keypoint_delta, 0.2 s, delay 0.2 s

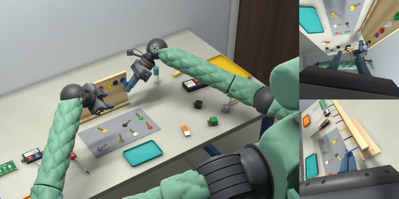R -122 1277 1662, -60 73 -32, -30 17 94, 1. L -184 1168 1448, 47 61 63, -48 -43 77, 44. Camera 2188, -2 63 78, 100 2 0

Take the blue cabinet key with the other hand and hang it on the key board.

R493502511498501504501500495 L500500500
